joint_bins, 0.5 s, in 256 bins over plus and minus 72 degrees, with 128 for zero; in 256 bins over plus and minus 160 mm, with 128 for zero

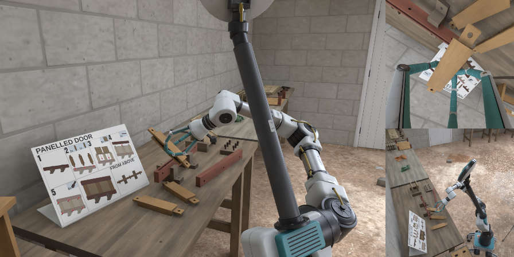R joints 144 35 -77 98 -92 67 121, 722 70 1030, 64 49 -60, -63 77 -4, 35, tips 0 -36 198, 4 18 195, -4 17 195. Torso joints 53. Base. Camera -296 533 1439, 84 -47 -28, -49 -87 0

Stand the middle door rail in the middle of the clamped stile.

106 146 131 128 108 86 120 29 128 128 128 128 128 128 128 128 128 130 128 128 128
